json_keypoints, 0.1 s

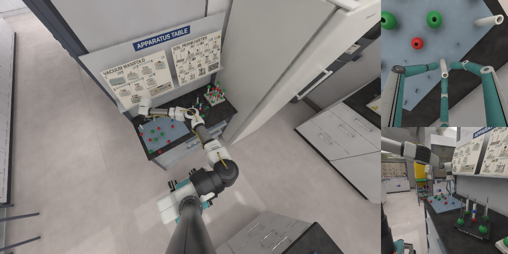R 715 11 70, 12 1 -99, 96 26 12, 29, tips 0 -21 199, 18 10 200, -18 10 199. Base. Camera 37 -32 1111, 39 -20 -90, -45 -89 0
{"arm": {"points": [700.8, 10.3, 189.4, 691.9, 5.0, 67.4, 738.4, 17.8, 73.1], "thumb": [0.0, -20.5, 199.5], "index": [17.7, 10.1, 199.6], "middle": [-18.4, 10.4, 199.5]}, "base": [0.0, 0.0, 0.000]}

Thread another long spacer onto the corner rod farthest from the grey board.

{"arm": {"points": [701.2, 10.0, 182.9, 692.5, 4.7, 60.8, 739.1, 17.6, 66.7], "thumb": [0.0, -20.2, 199.4], "index": [17.8, 10.1, 199.5], "middle": [-18.8, 11.0, 199.4]}, "base": [0.0, 0.1, 0.000]}
